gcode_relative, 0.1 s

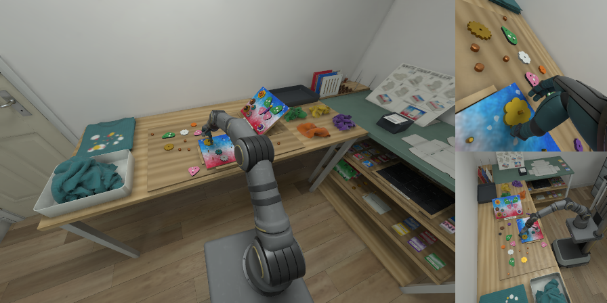R 665 86 62, 0 0 -100, 94 33 0, 59, tips 13 3 104, 18 75 105, 3 75 105. Base. Camera 18 139 622, 67 -17 -72, -25 -97 0

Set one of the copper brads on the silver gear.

G91 G1 X0.0 Y3.9 Z0.7 A0.0 B0.0 C0.2 S55.0
M100 (thumb) -0.4 3.4 0.0
M100 (index) 0.0 -3.4 0.0
M100 (middle) 0.0 -3.1 0.0
